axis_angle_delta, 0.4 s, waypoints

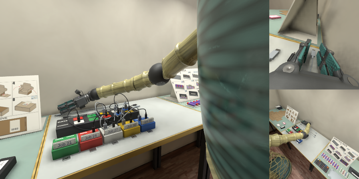R 1008 -96 825, 32 90 -30, 94 -34 -1, 30. Base. Camera 153 178 1096, 65 -74 -20, -75 -66 -2

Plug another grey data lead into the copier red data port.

position: 0.5 0.3 -1.1; rotation: -0.26 -0.04 -0.97 1.5; gripper: 2.5
